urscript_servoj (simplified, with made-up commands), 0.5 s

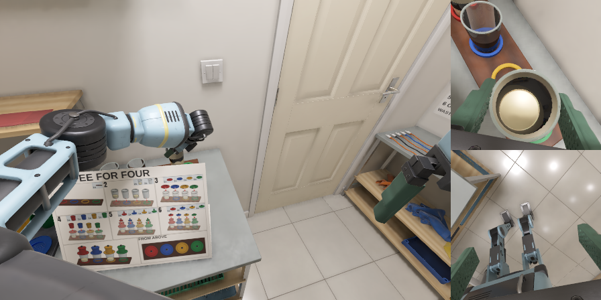R joints 129 50 -78 128 -58 104 -88, 300 -198 414, 0 0 -100, -14 -99 0, 110. L joints 101 27 -108 64 -121 92 121, 619 363 158, 14 66 -74, 98 -20 0, 66. Torso joints 489. Base. Head 15 40. Camera 133 22 622, 74 20 -64, 26 -97 0
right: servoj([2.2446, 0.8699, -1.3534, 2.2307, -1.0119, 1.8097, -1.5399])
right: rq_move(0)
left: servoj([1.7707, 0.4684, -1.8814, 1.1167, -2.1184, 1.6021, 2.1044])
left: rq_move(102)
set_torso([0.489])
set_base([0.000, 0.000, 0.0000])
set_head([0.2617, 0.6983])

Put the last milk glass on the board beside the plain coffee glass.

right: servoj([2.2442, 0.8710, -1.3533, 2.2314, -1.0115, 1.8093, -1.5402])
left: servoj([1.6691, 0.3669, -1.8590, 0.8772, -2.0776, 1.6300, 2.1974])
left: rq_move(126)
set_base([0.000, 0.000, 0.0002])
set_head([0.2587, 0.6977])
